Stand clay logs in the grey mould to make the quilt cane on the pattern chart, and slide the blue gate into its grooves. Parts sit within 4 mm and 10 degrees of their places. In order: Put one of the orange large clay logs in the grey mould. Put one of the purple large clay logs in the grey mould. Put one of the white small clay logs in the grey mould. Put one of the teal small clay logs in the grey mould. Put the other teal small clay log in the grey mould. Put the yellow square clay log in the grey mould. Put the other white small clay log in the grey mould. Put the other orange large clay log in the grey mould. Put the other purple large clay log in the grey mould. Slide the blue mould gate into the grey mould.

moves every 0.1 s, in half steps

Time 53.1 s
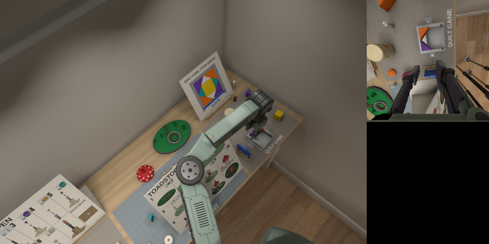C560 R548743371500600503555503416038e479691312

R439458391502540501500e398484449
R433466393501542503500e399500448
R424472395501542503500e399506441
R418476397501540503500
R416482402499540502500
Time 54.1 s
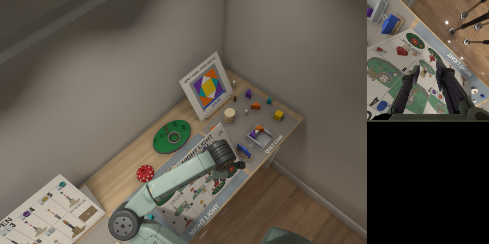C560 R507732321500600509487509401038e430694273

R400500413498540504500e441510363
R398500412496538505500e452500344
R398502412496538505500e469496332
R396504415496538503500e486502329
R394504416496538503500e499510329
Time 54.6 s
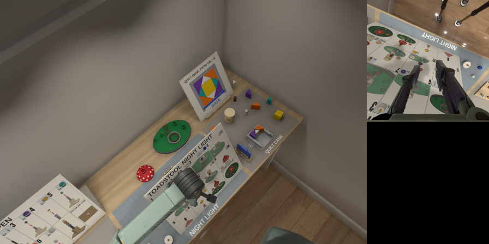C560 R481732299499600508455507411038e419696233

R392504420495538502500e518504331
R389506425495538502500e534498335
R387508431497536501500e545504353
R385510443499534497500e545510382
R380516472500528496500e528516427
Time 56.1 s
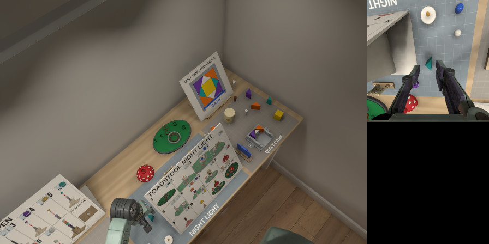C560 R431761289508599506423510437038e423709195

hold
R500504500
R501520503496498503500
R500536504496498505500
R500540504
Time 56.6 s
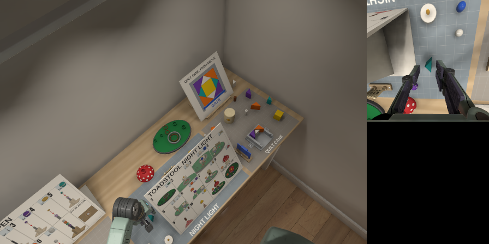C560 R431765289506600505423508437038e423710196

R502530501499500502500
R502516501
hold
R500500500
hold
R500500500500500500471
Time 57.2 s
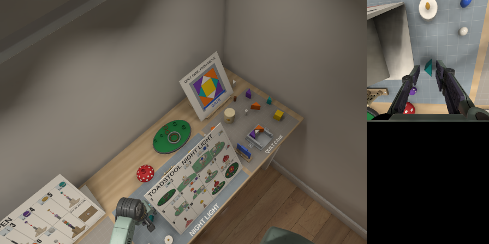C560 R431769290505600505423507437038e422711197

hold
hold
hold
hold
hold
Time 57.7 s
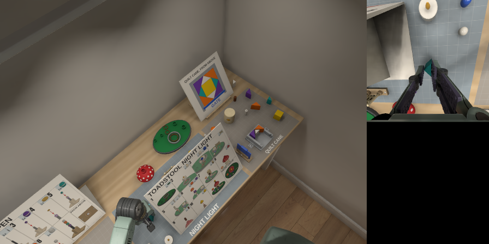C560 R431769290505600504423507437017e422711197

hold
hold
R500476496
R501450489
R508422473496500500500
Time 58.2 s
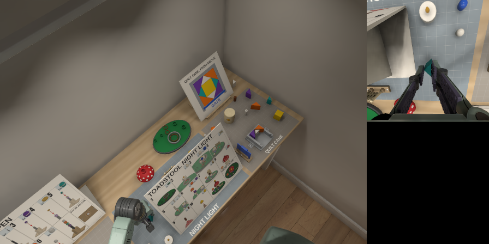C560 R431764289505600505423507437017e423709196

R519406456492500498500
R535404446488500497500
R549408443487500494500
R570420465486500496500e521438497
R586428492489498499500
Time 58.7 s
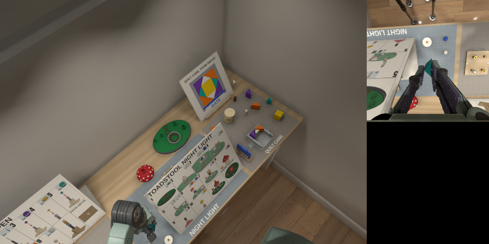C560 R441741277507600497423503436017e429696190

R595440523493496501500
R598452544498494504500
R599462562505494504500e481462591
R594470573508492506500e468488609
R578480570509494504500e470500610
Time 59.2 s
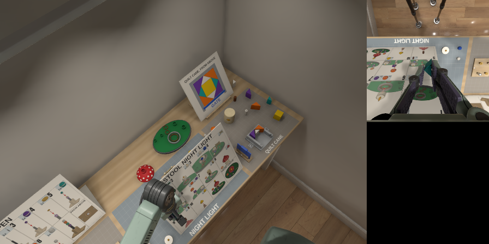C560 R466728288502600497427499432017e427683209

R563486563507494503500e480500603
R548490547e490496577
R535494534e498492552
R516498517502500501500
hold
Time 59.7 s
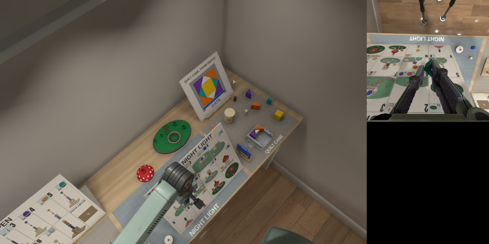C560 R477726299500600500428500430017e425681227

hold
hold
hold
B499497500
B498493499
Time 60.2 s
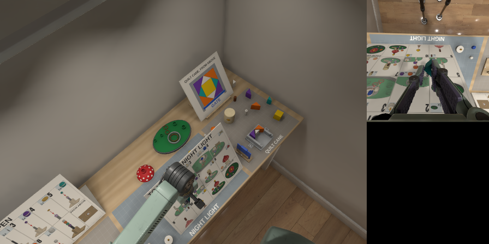C560 R477726299500600500428500430017e425681227

B497488499
B496484498
B495480498
B493476498
B492472498
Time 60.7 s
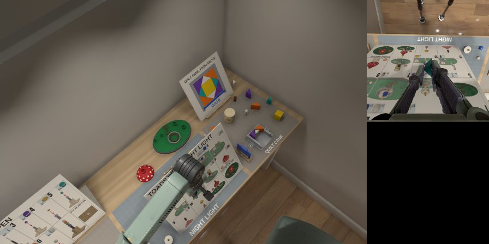C560 R486726306500600500428500431017e433681233

B492470497
B491466497
R499500502 B490464497
B489461496
B489460496
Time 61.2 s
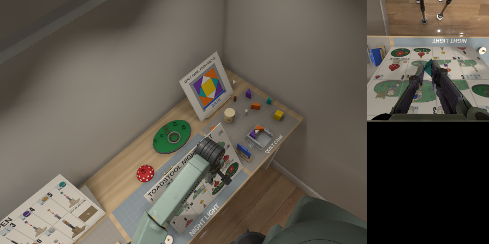C560 R502726319500600500427500432017e447681246

B488457496
B487455496
B487455496
B487454496
B487453495
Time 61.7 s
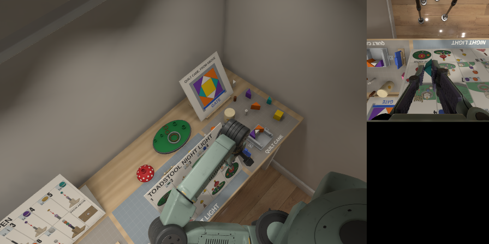C560 R523726334500600500426500433017e467681262

B487453495
B487454496
B488454496
B488455496
B488456496
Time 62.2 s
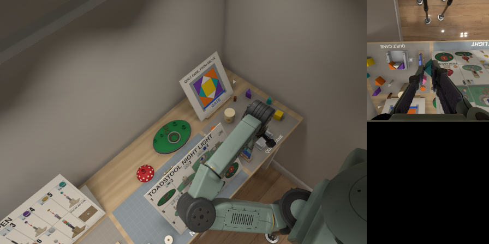C560 R544726350500600500425500434017e487681279

B488458496
B489460496
B490463496
B490466497
B491469497
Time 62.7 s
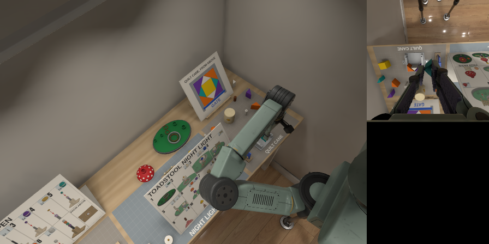C560 R562726363500600500424500435017e504681292

B492471497
B493475497
B494479498
B495482499
B497486499
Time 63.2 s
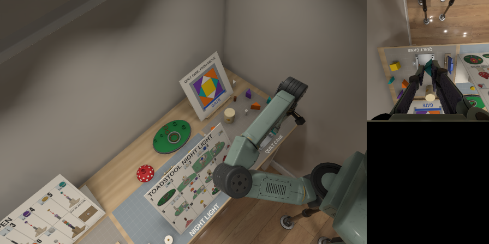C560 R573726370500600500424500435017e515681301

B498490499
hold
hold
hold
hold
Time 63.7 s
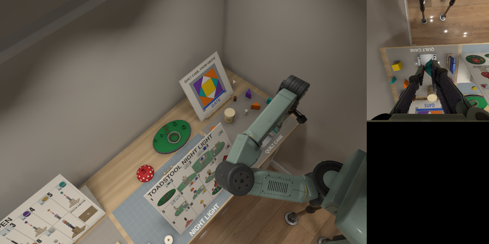C560 R574726371500600500424500436017e517681303

hold
R498510508e490520517
R496524518e481538531
R495542529501498498500e482540533
R492550536504494497500
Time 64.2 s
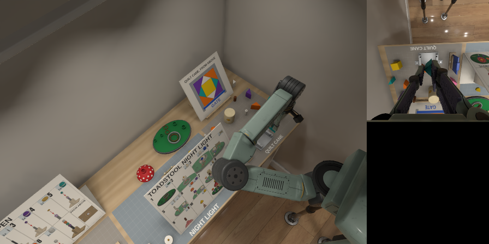C560 R573732375501600500424500435017e515687308

R493554539504492497500
R493556539504492497500
R494558535504496495500
R495558529506498496500
R498556519
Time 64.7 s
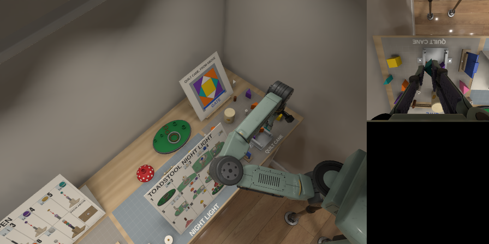C560 R572747384504600503427505431017e513694312

R500550509503500499500
R501536503
R502524501
R499512502
hold
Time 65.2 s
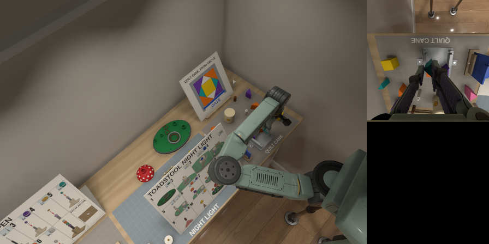C560 R572754385504600504427506432017e511698313

R500500500
hold
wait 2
R498518499
R498538499501500498500
R500550500
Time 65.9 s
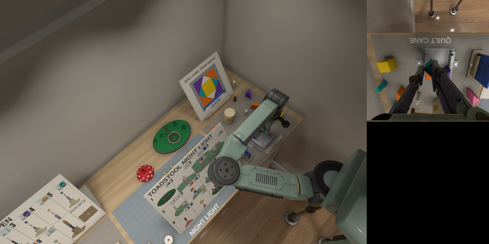C560 R572759385505600504427506432017e511700313

R500550500
R500538500
R500526500
R500512500
hold
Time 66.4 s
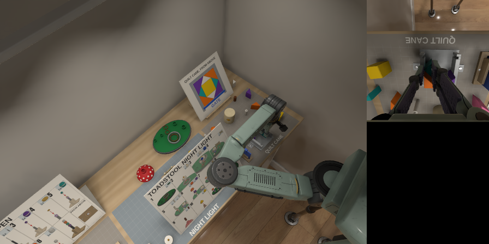C560 R572767385505600504427506432017e510704314

hold
R500502500500500500510
R500502500500500500507
hold
hold
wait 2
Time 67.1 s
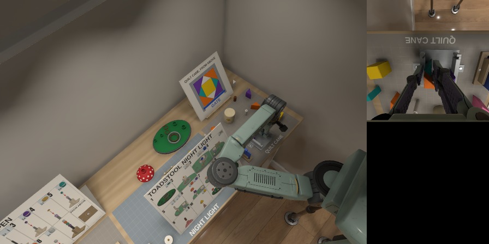C560 R572767385505600504427506432024e510704314

R500484500500500500513
R500470500
R500470504
R503482512
R506490525
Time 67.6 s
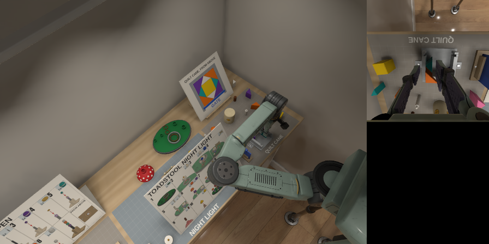C560 R572762386505600504427506432037e511702314

R508492535
R510496540
R511500543499498502500
R511502543499486502500
R511500543500468500500
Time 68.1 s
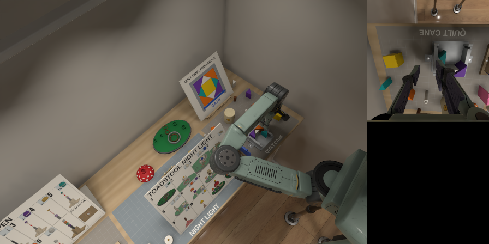C560 R575761396504600504430505429037e513700325

R511500543498446499500
R512500541498430499500
R512498541498422499500
R512498541496420498500
R513496542496418498500e519494540
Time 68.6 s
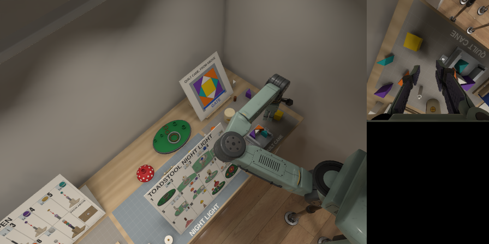C560 R578761407503600503482503402037e518694335

R513496542498420499500e516506541
R512494539498422499500e520498538
R512494539498420499500
R514496540497418501500e521502539
R513496542497420501500e519512540
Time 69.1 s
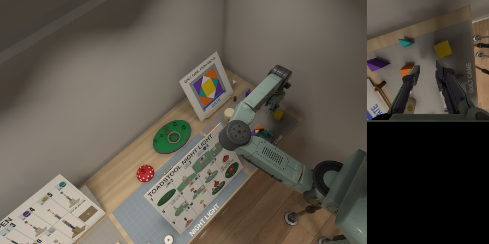C560 R581759417501600502551501414037e524694345

R512496541498420499500e522502537
R512496541500422500500e527486533
R512496541499422502500e528486533
R512498541498422499500e522512537
R512500541498422499500e522516537
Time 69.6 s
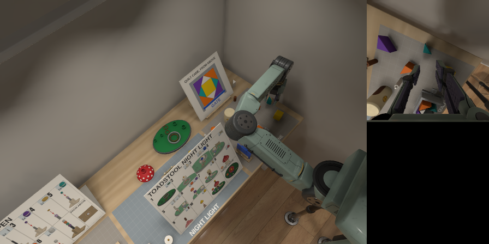C560 R584758428500600500594500467037e530694355

R510502540500422500500e524508533
R510504536499438502500
R507508528500456500500
R505512518500476500500
R502510510
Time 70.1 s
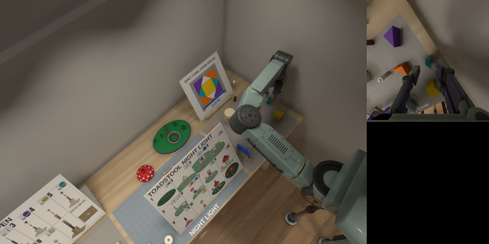C560 R586760436501600499599500515037e535695361

R503506504502500501500
hold
hold
hold
R498518499500502500500
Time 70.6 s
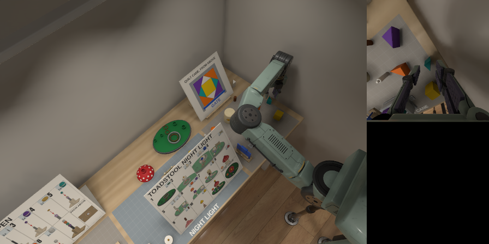C560 R587761436500600500599500515037e535696361

R497536496500504500500
R497542496
R500532500
R502516501
hold
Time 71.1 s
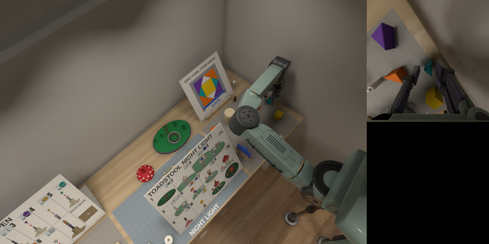C560 R586769436500600500599500513037e535699362

hold
hold
R500500500500500500472
hold
hold
hold
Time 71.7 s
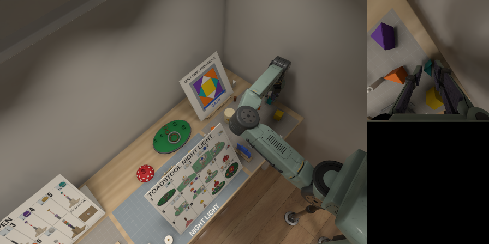C560 R586769436500600500599500513024e535699362

hold
hold
hold
hold
hold
hold
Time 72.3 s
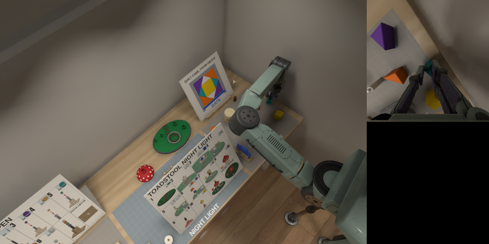C560 R586769436500600500599500513016e535699362

R498474499
R497444496500498500500
R493406486500494500500
R490392469500486500500e489470473
R476410438500476500500e468476447
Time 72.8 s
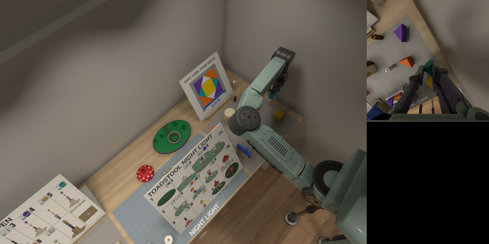C560 R585749431500600501598500520016e534692358

R463446410498470499500e450486423
R456476388498466499500e436508410
R452492378498464499500e436514397
R450502377496464498500e447504388
R451502375496464500500e456496377
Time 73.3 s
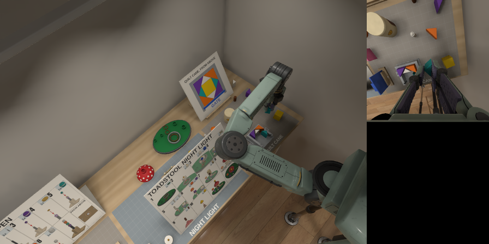C560 R573745402500600501587499548016e519692334

R451502375497464501500
R453506380498466499500
R460522397496472498500
R472540423496480498500
R484548455
